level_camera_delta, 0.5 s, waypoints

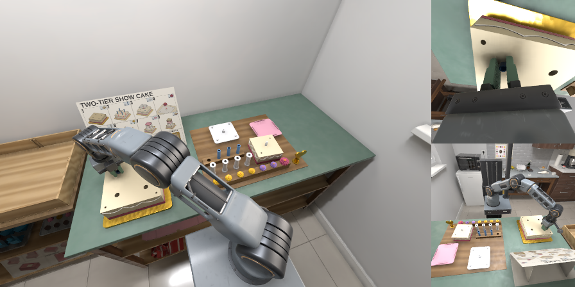R -404 583 367, 0 100 0, 76 0 65, 15. Base. Camera 682, 0 75 66, 100 0 0

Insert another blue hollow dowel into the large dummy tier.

R500500500500500500517
